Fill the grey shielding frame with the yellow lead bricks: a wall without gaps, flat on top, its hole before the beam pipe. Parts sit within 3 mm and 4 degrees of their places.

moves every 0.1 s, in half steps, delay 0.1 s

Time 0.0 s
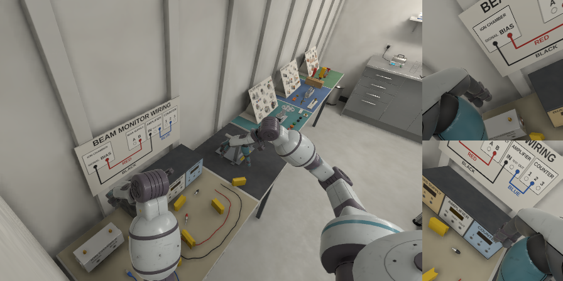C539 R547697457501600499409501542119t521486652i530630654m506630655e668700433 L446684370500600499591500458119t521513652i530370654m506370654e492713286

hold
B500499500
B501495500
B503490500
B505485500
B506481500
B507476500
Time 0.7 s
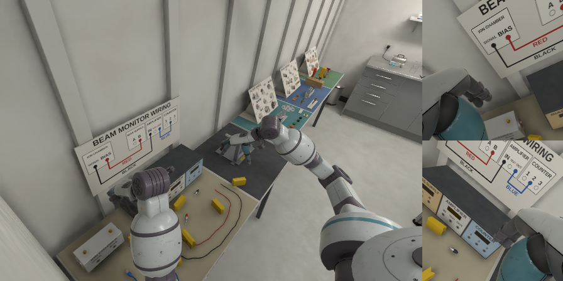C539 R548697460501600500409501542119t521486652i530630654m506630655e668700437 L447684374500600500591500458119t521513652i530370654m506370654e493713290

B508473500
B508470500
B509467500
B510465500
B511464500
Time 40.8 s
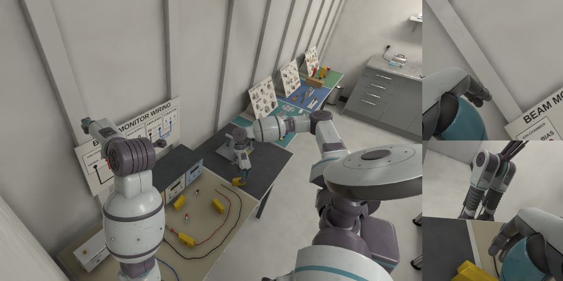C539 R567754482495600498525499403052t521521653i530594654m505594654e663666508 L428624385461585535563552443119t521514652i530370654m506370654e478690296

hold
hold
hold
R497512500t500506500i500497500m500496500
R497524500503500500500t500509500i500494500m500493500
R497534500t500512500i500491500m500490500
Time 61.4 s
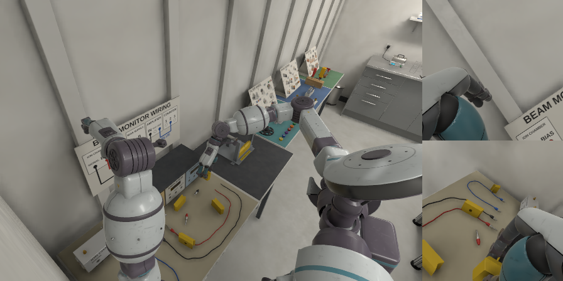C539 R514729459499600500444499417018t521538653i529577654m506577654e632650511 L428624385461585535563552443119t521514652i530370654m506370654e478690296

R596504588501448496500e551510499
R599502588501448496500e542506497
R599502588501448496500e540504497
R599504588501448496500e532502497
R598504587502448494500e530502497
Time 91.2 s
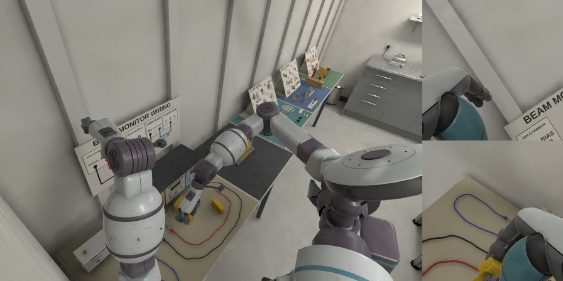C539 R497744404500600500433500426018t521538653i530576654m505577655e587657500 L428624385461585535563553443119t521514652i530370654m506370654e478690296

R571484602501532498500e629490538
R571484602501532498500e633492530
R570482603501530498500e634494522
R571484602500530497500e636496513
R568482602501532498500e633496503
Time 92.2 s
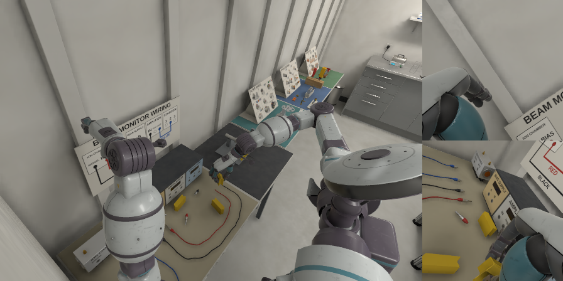C539 R533737457501600499403500475018t521538653i530576654m505577655e660655509 L428624385461585535563553443119t521514652i530370654m506370654e478690296

R570484603501532498500
R569482600501532498500
R569482600501530498500
R569482600501530498500e584510458
R570482603501532498500
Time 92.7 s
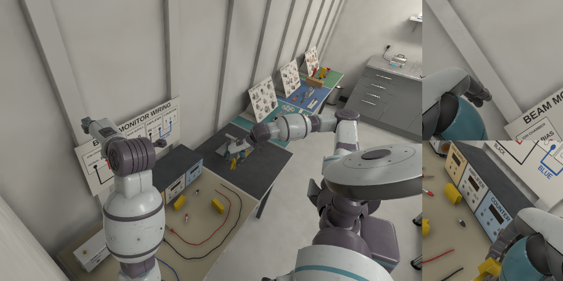C539 R554732488501600499400501507018t521538653i530576654m505577655e690656499 L428624385461585535563552443119t521514652i530370654m506370654e478690296

R568482602500532500500
R571484602501532498500
R568482602501532498500e549508465
R568482602501532498500m501486494e545510467
R565482602503532500500e537512471
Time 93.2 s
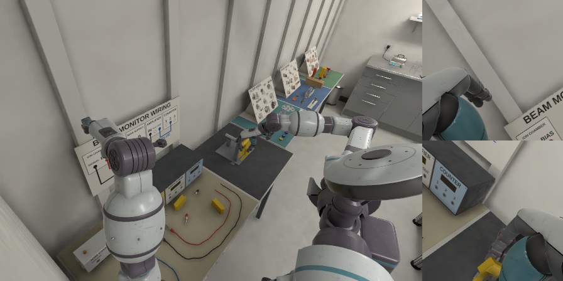C539 R572729513501600498406502534018t521538653i530576654m505577655e708658488 L428624385461585535563552443119t521514652i530370654m506370654e478690296

R556486608503530500500e519502485
R541490611501524498500e500502500
R517494616501518498500
R500502613501512498500
R497512596503508500500
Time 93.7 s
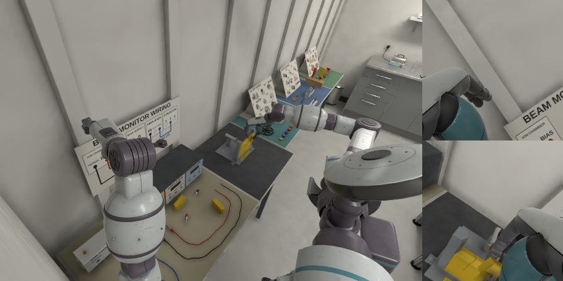C539 R585727546501600498418502557018t521537653i530576654m505577655e710660486 L428624385461585535563552443119t521514652i530370654m506370654e478690296

R506522575503504500500
R514522548
R512514527
R507504510
hold
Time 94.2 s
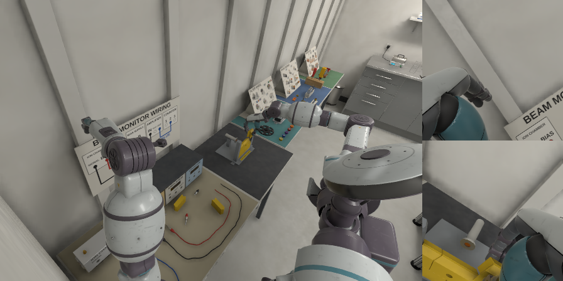C539 R587733562501600498420502559018t521537653i530576654m505577655e704658490 L428624385461585535563552443119t521514652i530370654m506370654e478690296

hold
hold
hold
R502498501e500508500
R502502504503500500500
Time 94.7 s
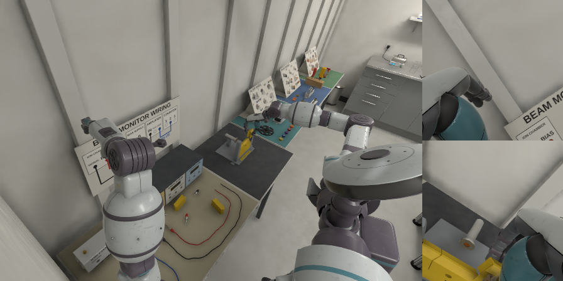C539 R587733562501600498420502559018t521537653i530576654m505577655e704658490 L428624385461585535563552443119t521514652i530370654m506370654e478690296

R502504504
R502508504
R500506503501500498500
R500504500
R500506500
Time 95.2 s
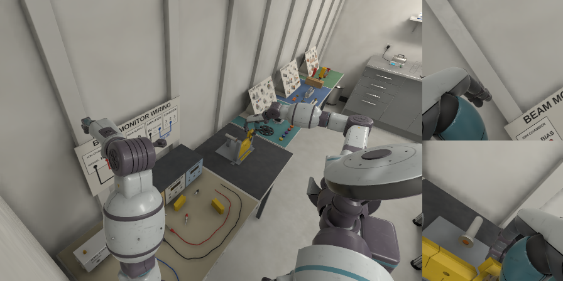C539 R587735563502600500420501559018t522537653i530576654m505576654e704659491 L428624385461585535563552443119t521514652i530370654m506370654e478690296

R500508500
R500508500
R500508500
R500508500
R500508500
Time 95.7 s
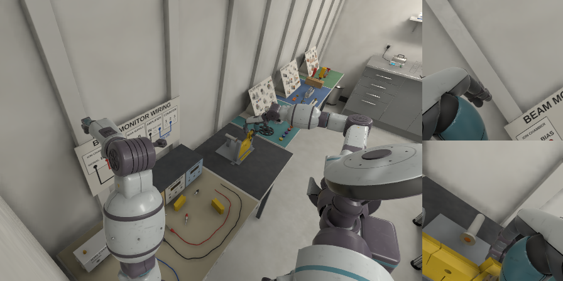C539 R587738563502600500420501559018t522537653i530576654m505576654e703658491 L428624385461585535563552443119t521514652i530370654m506370654e478690296

R500506500
R500506500
R500508500
R500508500
R500508500
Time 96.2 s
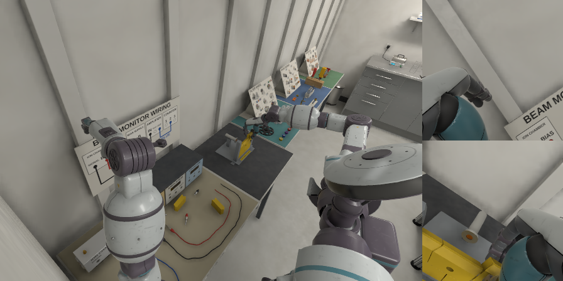C539 R587741563502600500420501559018t522537653i530576654m505576654e703658491 L428624385461585535563552443119t521514652i530370654m506370654e478690296

R500506500
R500506500
R500506500t502535486i499476491
R500508500
R500508500
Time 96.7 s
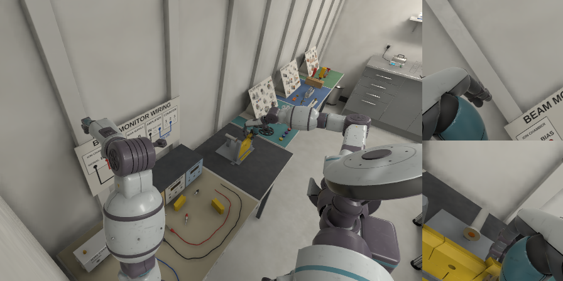C539 R587744563502600500420501559018t522537653i529576654m505576654e702658492 L428624385461585535563552443119t521514652i530370654m506370654e478690296

R500508500
R500508500
R501508498
R501508498
R500508500
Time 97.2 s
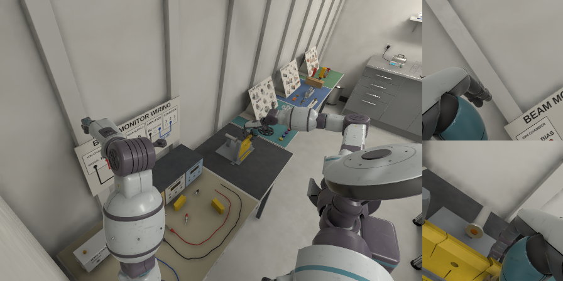C539 R587747563502600500420501559018t521537653i528576655m505576654e701658492 L428624385461585535563552443119t521514652i530370654m506370654e478690296

R500508500
R500504500
hold
hold
hold
hold
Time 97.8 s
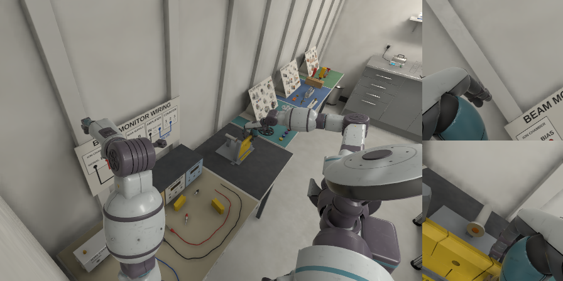C539 R587748563502600500420501559018t521537653i528576654m505576654e700658493 L428624385461585535563552443119t521514652i530370654m506370654e478690296

R500488500
R500474500
R500462500e510506493
R503458500e510508493
R503456500
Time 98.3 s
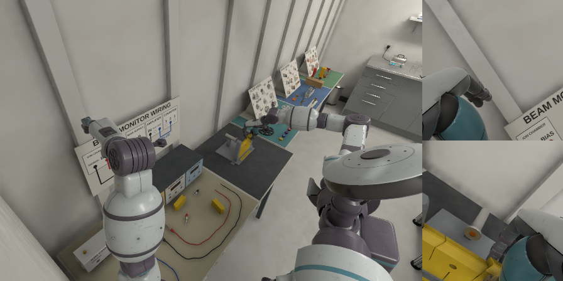C539 R587744563502600500420502559018t521537653i528576655m505576654e702658492 L428624385461585535563552443119t521514652i530370654m506370654e478690296

R500456500
R500464500
R498468499501500498500
R498474496504502498500
R496486492508506496500
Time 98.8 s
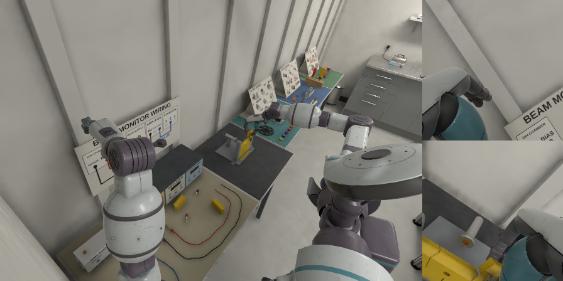C539 R587734563502600501420501559018t521537653i528576655m505576655e704658491 L428624385461585535563552443119t521514652i530370654m506370654e478690296

R496492489509506494500
R493492490508504496500t502535486
hold
R497496498503502500500
hold
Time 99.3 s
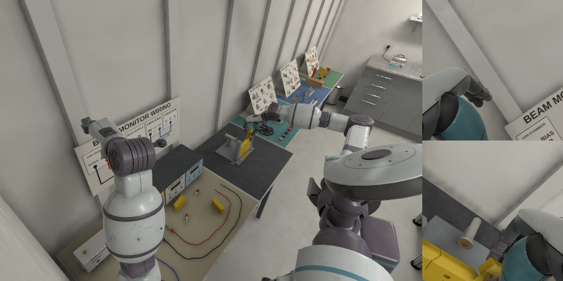C539 R586733561505600506422500563018t521537653i528576655m505576655e704658490 L428624385461585535563552443119t521514652i530370654m506370654e478690296

R501496498500500500500
hold
hold
hold
R500498500
R502498501499498502500
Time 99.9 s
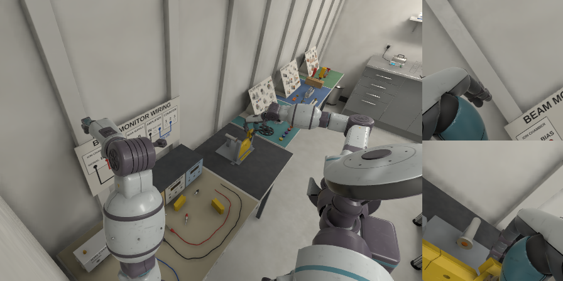C539 R586733561505600507422500563018t521537653i528576655m505576655e704658490 L428624385461585535563552443119t521514652i530370654m506370654e478690296

R502498501
R502496501497498500500
R502496501496496502500
hold
R502498501499498502500
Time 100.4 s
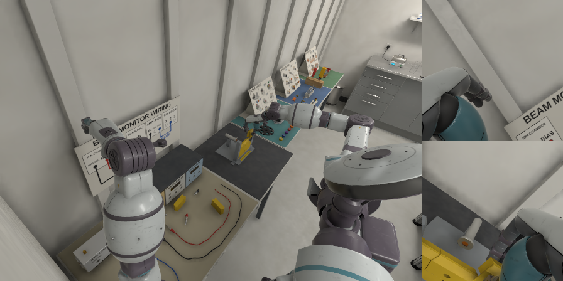C539 R586733562503600504421500561018t521537653i528576655m505576655e704658490 L428624385461585535563552443119t521514652i530370654m506370654e478690296

R502498501497498500500
R503498502497498500500
R502496501499498502500
R502496501499498502500
R502496501499498502500
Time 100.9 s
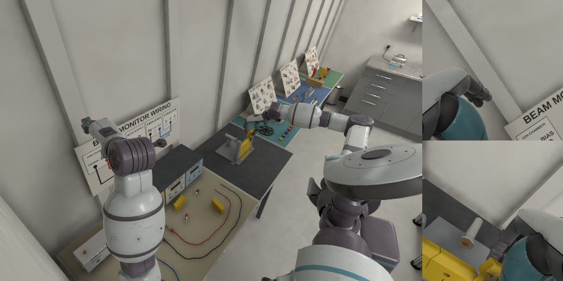C539 R587734563502600502420500559018t521537653i528576655m505576655e704658490 L428624385461585535563552443119t521514652i530370654m506370654e478690296

R502498501497498500500
R502498501497498500500t501535487
R502498501499498502500
R502500501499498502500
R502504501499498502500
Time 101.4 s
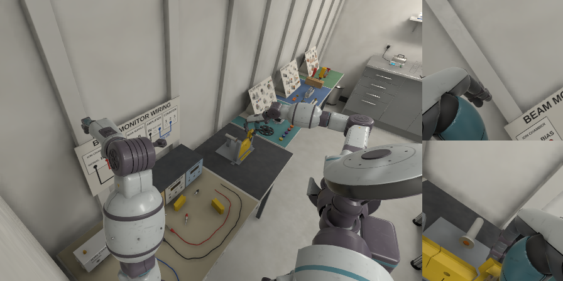C539 R587734563501600500419501558018t520537653i528576655m505576655e704658490 L428624385461585535563552443119t521514652i530370654m506370654e478690296

R502506501
R502508501
R500510500
R500510500
R500508500
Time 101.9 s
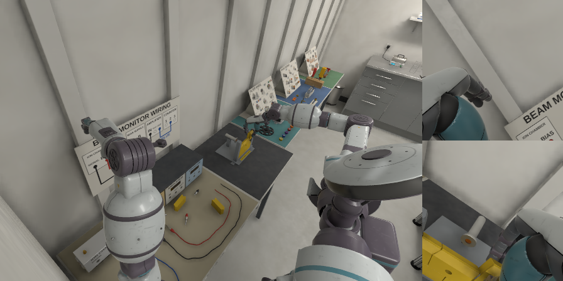C539 R587737563500600500418500557018t520537653i528576654m505576655e704658491 L428624385461585535563552443119t521514652i530370654m506370654e478690296

R500506500
R502508501
R500508500
R500508500
R500508500
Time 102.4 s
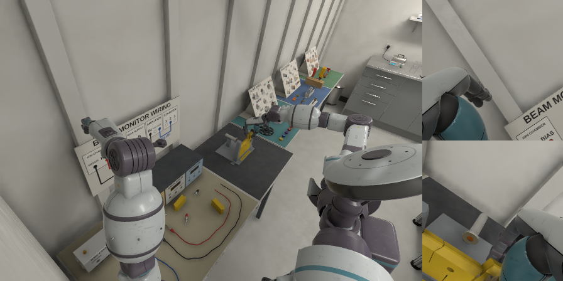C539 R587740563500600500418500557018t520537653i528576654m505576655e703658491 L428624385461585535563552443119t521514652i530370654m506370654e478690296

R500506500e500508500
R500506500
R500506500
R500510500
R500510500
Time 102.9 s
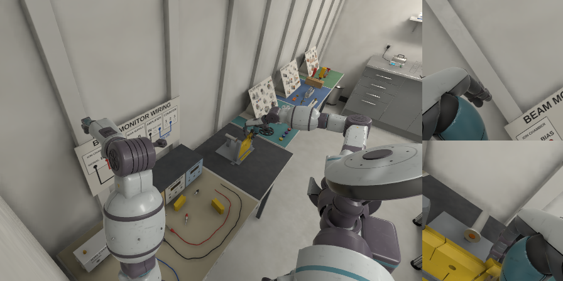C539 R587743563500600500418500557018t520537653i528576654m505576655e703659491 L428624385461585535563552443119t521514652i530370654m506370654e478690296

R500508500
R500506500
R500506500
R500506500
R500508500
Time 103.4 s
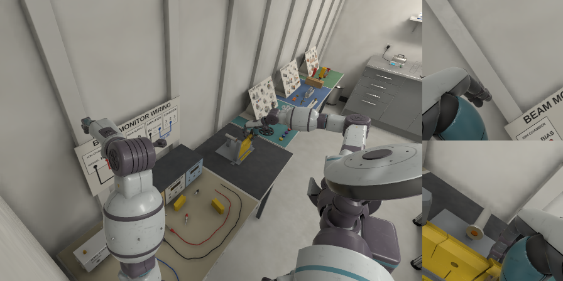C539 R587746563500600500418500557018t520537653i528576654m505576655e702659492 L428624385461585535563552443119t521514652i530370654m506370654e478690296

R500508500
R500508500
R500506500
R500504500
hold
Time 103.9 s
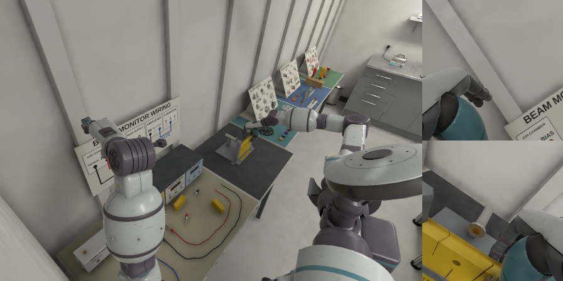C539 R587748563500600500418500557018t520537653i528576654m505576654e701658492 L428624385461585535563552443119t521514652i530370654m506370654e478690296

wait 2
R500504500t501528491i502482494m501490496
Rt500510498i501494499m500497499
R500502500t500499500i499500500m500501500
R501500498i499501500
R501500498i499501500m500501500
R500494500t500500499m500501500
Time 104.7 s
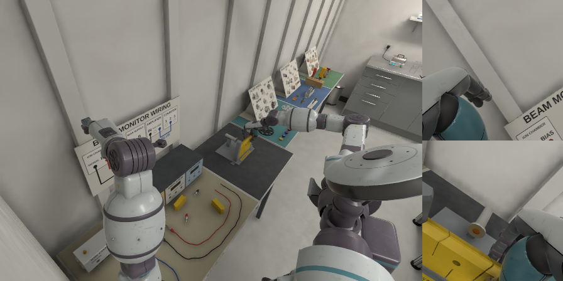C539 R587748563500600500418500557022t520535653i528577655m505578655e701658492 L428624385461585535563552443119t521514652i530370654m506370654e478690296

R500476500t500498499i499502499m500503499
R498460493t500494500i500507499m500507500
R487454475t501491500i501512499m500509500
R481458453t501491500i502512500m501511500
R492468428498496499500t501491500i502510500m501510500e529510479
